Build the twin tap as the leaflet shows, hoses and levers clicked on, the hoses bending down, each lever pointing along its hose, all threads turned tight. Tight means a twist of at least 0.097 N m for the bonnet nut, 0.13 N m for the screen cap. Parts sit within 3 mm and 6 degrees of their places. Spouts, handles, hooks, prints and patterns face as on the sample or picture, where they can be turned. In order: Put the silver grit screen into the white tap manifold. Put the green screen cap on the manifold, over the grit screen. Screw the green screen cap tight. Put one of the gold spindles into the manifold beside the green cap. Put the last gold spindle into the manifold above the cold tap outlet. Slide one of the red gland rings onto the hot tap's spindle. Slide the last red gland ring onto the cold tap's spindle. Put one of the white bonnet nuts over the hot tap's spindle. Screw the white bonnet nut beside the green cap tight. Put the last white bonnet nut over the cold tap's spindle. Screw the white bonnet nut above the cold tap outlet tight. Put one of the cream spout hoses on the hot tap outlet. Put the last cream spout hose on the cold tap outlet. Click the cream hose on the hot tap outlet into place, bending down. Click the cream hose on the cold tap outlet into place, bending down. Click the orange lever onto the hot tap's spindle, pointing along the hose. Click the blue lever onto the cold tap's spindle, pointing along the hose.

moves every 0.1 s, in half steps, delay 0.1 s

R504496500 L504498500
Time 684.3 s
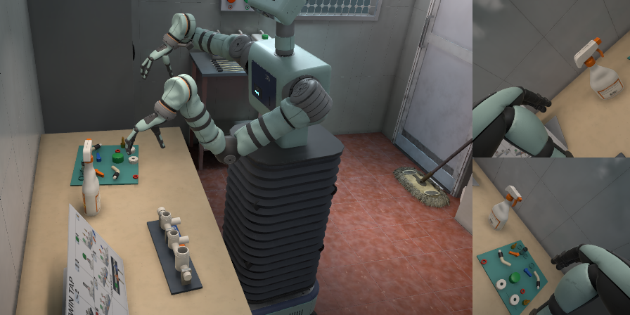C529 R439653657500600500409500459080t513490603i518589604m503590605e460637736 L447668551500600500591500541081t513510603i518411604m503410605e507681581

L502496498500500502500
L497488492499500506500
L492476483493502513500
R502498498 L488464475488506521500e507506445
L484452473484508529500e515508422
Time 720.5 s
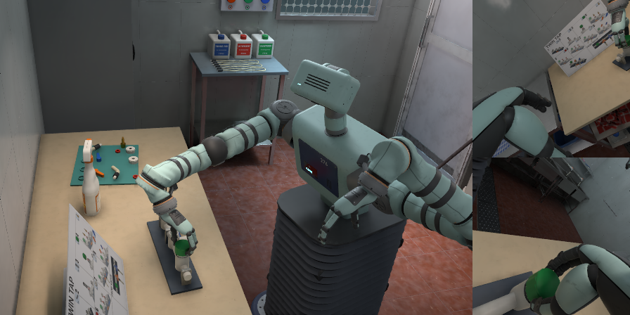C529 R480713498500600500579500439035t513514604i521562605m506562605e496678571 L569658456500600501585499552081t513510603i518411604m503410605e651653457

R501496506500572500500t502519496i499491498m499491497
R501498506500590500500
R501498506500598500500t502518496
R501496506500600500500e482514544
R502496504498598500500t501517496
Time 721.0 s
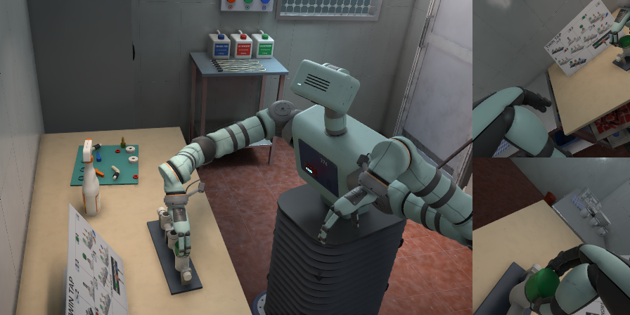C529 R480713498500600501514501401035t513515604i520563605m505562605e486688589 L569658456500600501585499552081t513510603i518411604m503410605e651653457

R502496504498598500500
R502496504500600500500
R500496504500600500500
R500496504500600502500
R502496504502600502500
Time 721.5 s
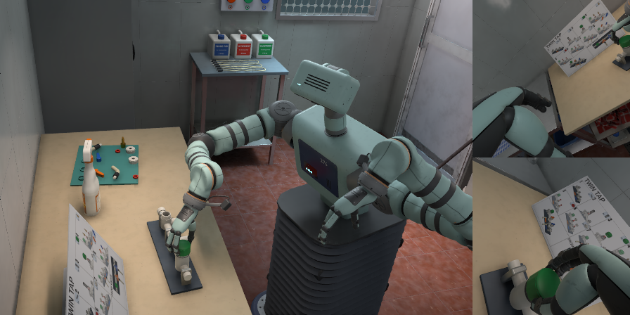C529 R480713498501600500428501430035t513515604i521563605m505562605e486685589 L569658456500600501585499552081t513510603i518411604m503410605e651653457

R502496504502600500500
R502496504500596502500t501512498i499493499m500493498
R502496504500580502500t500504500i500498500m500498500
R502496504502560502500t500499500i500501500m500501500
R501496506502534502500i500501500m500501500
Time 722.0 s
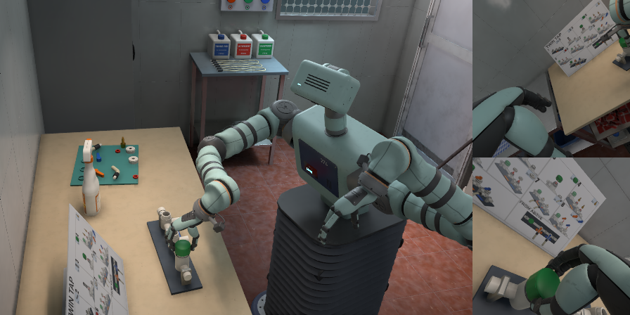C529 R480713498501600499400501507037t513514604i521564605m505563605e495679573 L569658456500600501585499552081t513510603i518411604m503410605e651653457

R500496504500508500500t500499500i500502500m500502500
R500496504500478500500t500498500i500503500m500503500
R500496504500452500500t500495500i500506500m500506500
R500496504500428500500t500494500m500506500
R502496504500412500500t500496500i499504500
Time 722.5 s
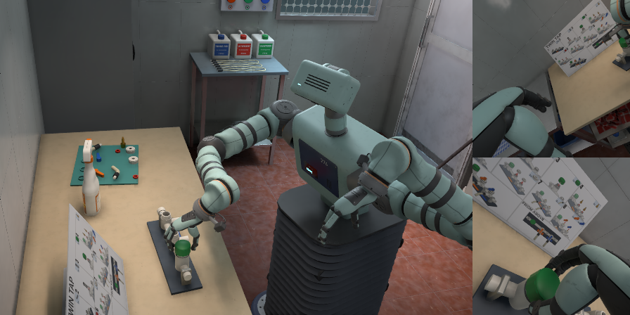C529 R480713498501600500400501491046t513510604i521569605m505568605e494679573 L569658456500600501585499552081t513510603i518411604m503410605e651653457

R502496504500404500500
R500496502500402500500
R500496502500400498500
R500498504498400498500
R500498502498400498500
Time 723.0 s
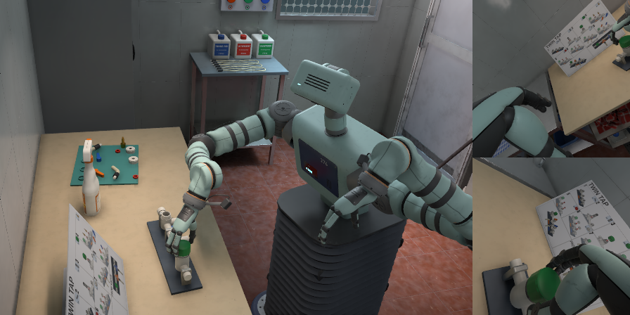C529 R480713499500600501447501415051t513507604i520571605m505571605e486686589 L569658456500600501585499552081t513510603i518411604m503410605e651653457

R500496502500402498500
R500496502500402498500
R502496502498400500500
R502496502498400500500
R500498502500404500500t500504500i500498500m501497500
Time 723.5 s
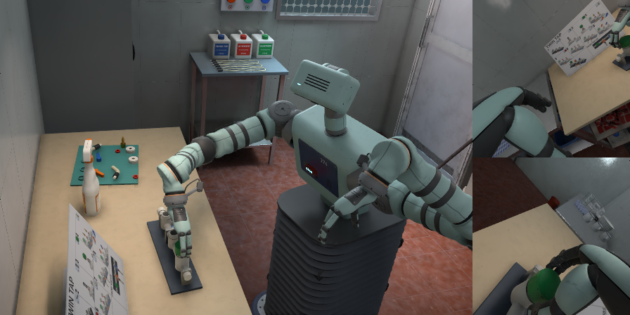C529 R480713499500600501537501407051t513507604i520571605m505571605e486688589 L569658456500600501585499552081t513510603i518411604m503410605e651653457

R502496502500420500500t500506500i500495500m501495500
R504496502500440500500m500495500
R502496504500468500500t500505500i500495500m500495500
R503498506500490502500t500504500i500495500m500495500
Rt500499500i500495500m500495500
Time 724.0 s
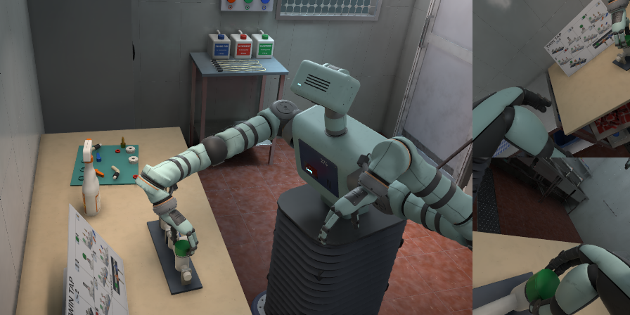C529 R480713498501600500581500441040t513513605i520566605m505565605e495677572 L569658456500600501585499552081t513510603i518411604m503410605e651653457

Ri500495500m500499500
Rt500504499i500498499m500498499
Rt501511499i500496499m500495498
R501496506500504500500t501515498i499494499m500493498
R501496506500524500500i499493499
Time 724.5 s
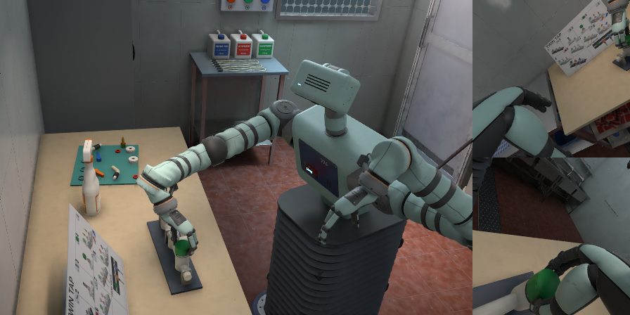C529 R480713498500600501581501441037t513514604i520563605m505563605e495677572 L569658456500600501585499552081t513510603i518411604m503410605e651653457

R500496504500548500500t501514498i499491499m500492498
R500496504498572500500t501515497m499491498
R500498504498590500500t501516497i499490498m499490498
R500498504498598500500
R500496504500600500500e484510544
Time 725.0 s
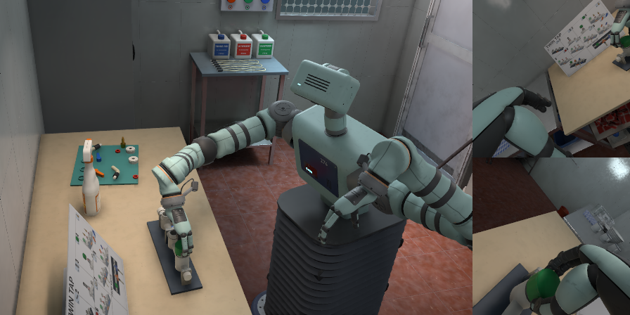C529 R480713498500600501532501405035t513515604i520563605m505563605e487686586 L569658456500600501585499552081t513510603i518411604m503410605e651653457

R500496504500598500500
R500498504498600500500
R500498504498600500500
R500496504500600500500
R498498504500600500500
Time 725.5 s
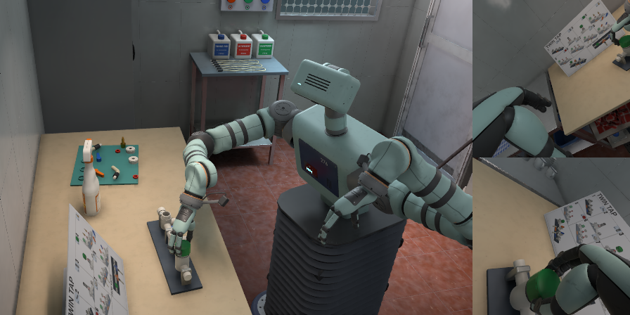C529 R480713498501600501443501418035t513515604i520563605m505562605e485685591 L569658456500600501585499552081t513510603i518411604m503410605e651653457

R498498504500600502500
R500496504500600502500
R500496504500596502500t500512498i499493499m500494498
R500496504500580502500t500504500i500498500m500498500
R500496504500560502500t499500500i500501500m500501500
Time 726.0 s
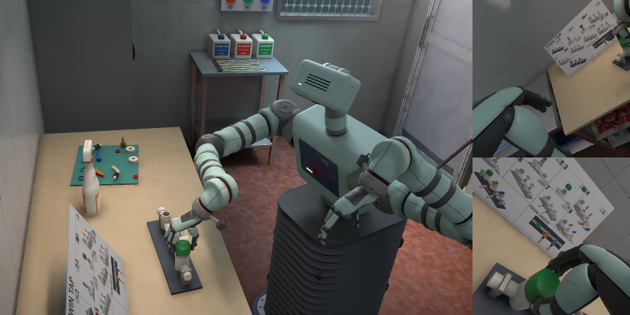C529 R480713498501600500400501496036t513514605i520562605m505562605e493678575 L569658456500600501585499552081t513510603i518411604m503410605e651652457

R500496504500532502500t500499500i500502500m500502500
R500496504500506500500t500499500i500503500m500502500
R500496504500478500500t500499500i500503500m500503500
R500498504498454500500t500496500i500506500m500507500
R502498504498428498500t500494500i500506500m500507500
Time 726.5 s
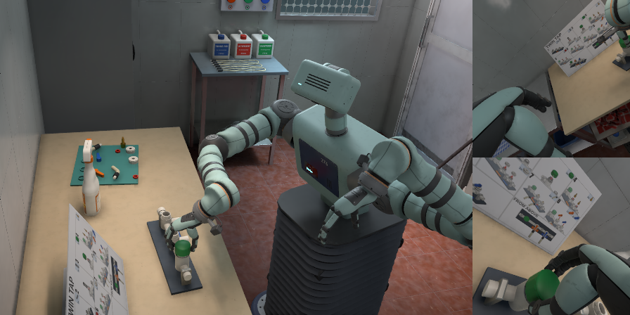C529 R479713498500600500400500504042t513511605i520566605m505565606e496676571 L569658456500600501585499552081t513510603i518411604m503410605e651652457

R502496504500410498500t500497500
R500496504500402500500
R500496502498402500500
R502496502498400500500
R502496504500400498500
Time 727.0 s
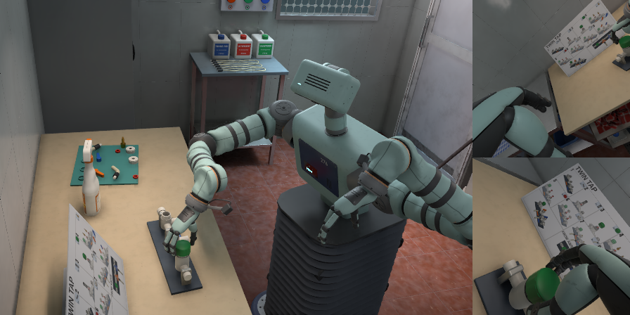C529 R479713498500600501432501427051t513507605i520571605m505571606e487684587 L569658456500600501585499552081t513510603i518411604m503410605e651652457

R500496504500402498500
R500496502498402498500
R500496502498402498500
R500498502498400498500
R502496502498400500500
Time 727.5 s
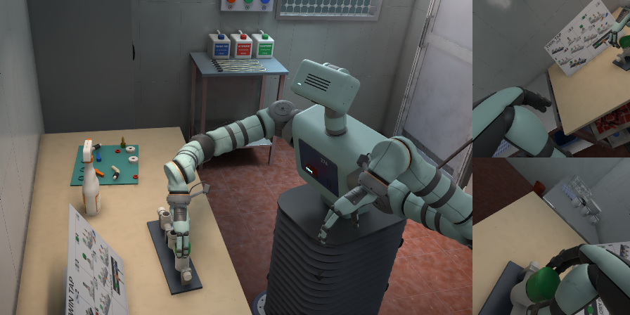C529 R479713499500600501519501402051t513507605i520571605m505571606e485687591 L569658456500600501585499552081t513510603i518411604m503410605e651653457

R502496502498404500500t500503500i500497500m500497500
R502496502500420500500t500505500i500495500m500495500
R502496504500440502500i500495500m500495500
R503496506500468502500t500504500i500495500m500495500
Rt500504500i500495500m500494500
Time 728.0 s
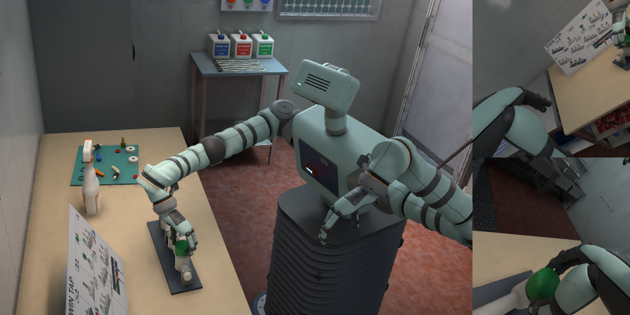C529 R480713498500600500580500440043t513511605i520566605m505566606e494678573 L569658456500600501585499552081t513510603i518411604m503410605e651653457

Rt500504500i500495500m500494500
R501498506500500500500t500504500i499500500m500500499
Rt500501500i499499500m500498499
Rt500506499i499496499m500495498
Rt500512498i499492499m500491498
Rt501516497i499490499m500490498
R500498504500514502500t501515497
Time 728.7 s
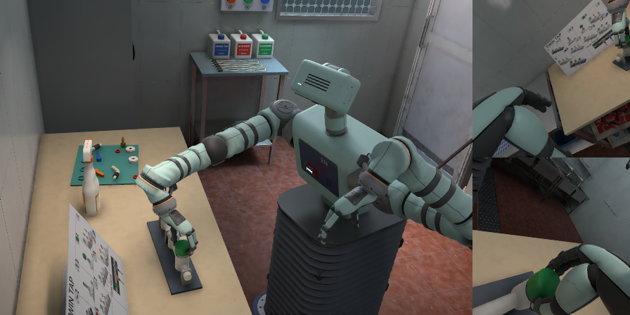C529 R480713498500600500581500441036t513515605i520564605m505564605e496677572 L569658456500600501585499552081t513510603i518411604m503410605e651652457

R500498504500536502500
R501498506500560500500
R501498506500582500500i499491498
R501498506500596500500
R501498506498600500500
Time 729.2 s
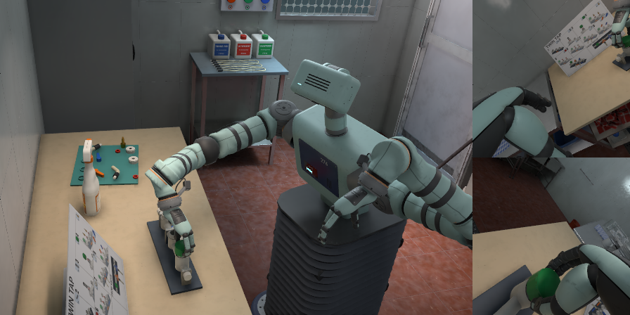C529 R480713498499600501550501413035t513515605i520564606m505563605e488685584 L569658456500600501585499552081t513510603i518411604m503410605e651652457

R500498504498600500500
R500498504498600500500e493494513
R502498504498600500500
R502498504500598500500
R502498504500598500500
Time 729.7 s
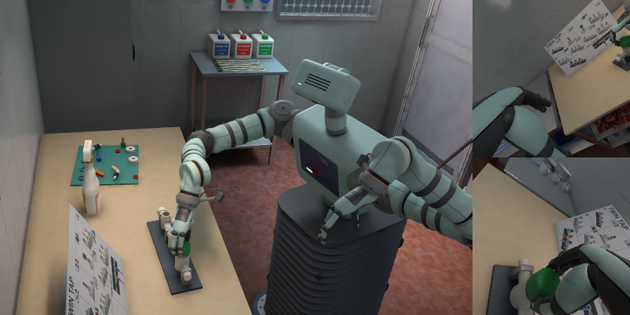C529 R480713498500600501459501409035t513515605i520564605m505563606e484684592 L569658456500600501585499552081t513510603i518411604m503410605e651652457

R500498502500600500500
R500498502500600502500
R502498504500600502500
R500496504500590502500t500508499i500496500m500496499
R500496502500570502500t499500500i500501500m500500501
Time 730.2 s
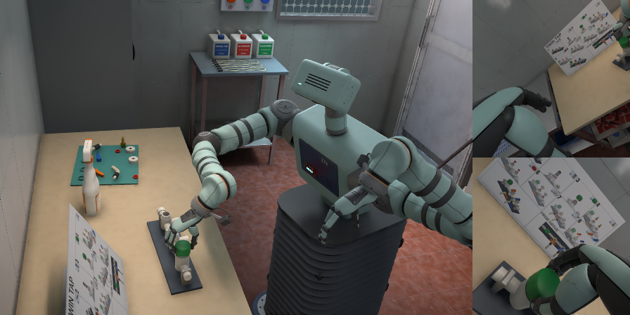C529 R480713498501600500402501480035t513515605i520563605m505562605e491678577 L569658456500600500585499552081t513510603i518411604m503410605e651652457

R500496504500546502500t500499500m500501500
R502496504500520500500t501499500i500502500m500502500
R502496504500492500500t501499500i500503500m500503500
R502496504498466500500t501498500i500503500m500503500
R500498504498440500500t500494500i500506500m500507500
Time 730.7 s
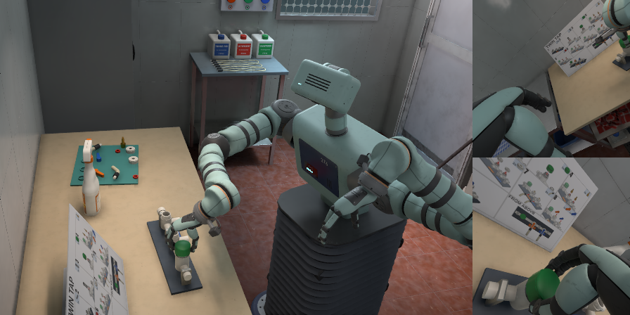C529 R480713498500600500401500513040t513512605i520565605m505565606e497675570 L569658456500600501585499552081t513510603i518411604m503410605e651652457

R500498502500418500500t500495500
R500498502500406498500i500503500
R500496504500402498500t500499500
R502496504500400500500
R502496502498400500500
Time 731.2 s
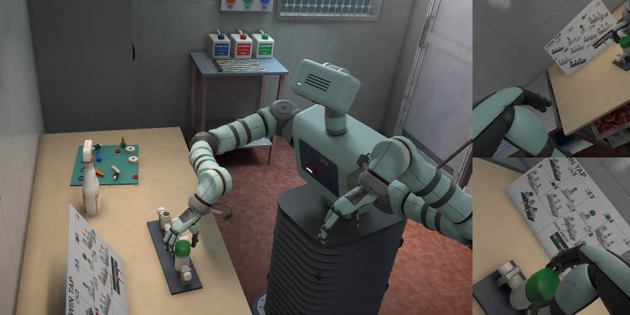C529 R480714498501600501419501441051t513507605i520571605m505571606e487682585 L569658456500600501585499552081t513510603i518411604m503410605e651652457

R500498502498402498500
R498498504500402498500
R500496504500402498500
R500496502498400498500
R500496502498400498500
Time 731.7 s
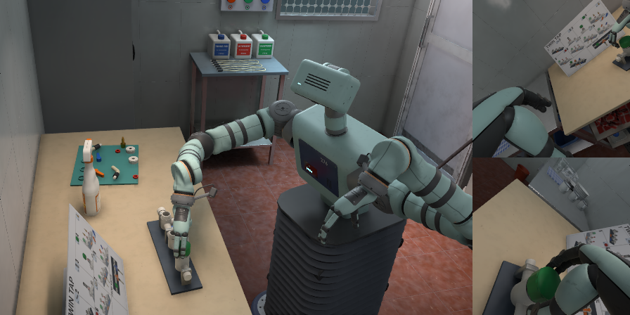C529 R480713499500600501500501400051t513507605i520571605m505572606e485686592 L569658456500600501585499552081t513510603i518411604m503410605e651653457

R502496502500400500500
R502496502500412500500t500505500i500495500m500495500
R502496502498430500500
R502498504498454500500i500495500m500495500
R503498506500480502500t500504500i500495500m500494500
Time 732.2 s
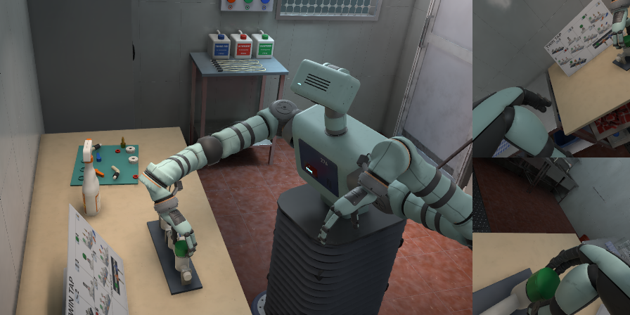C529 R479713498501600500575500434045t513510605i520567605m505568606e493679575 L569658456500600501585499552081t513510603i518411604m503410605e651653457

Rt500504500i500495500m500494500
Rt500504500i500499500m500494500
Rt499504500m500499499
Rt500505499i499496499m500496498
Rt500511498i499493499m500493498
R500496504500514500500t501518496i499489498m500489497
R500496504500534500500t502523494i499487498m500486496
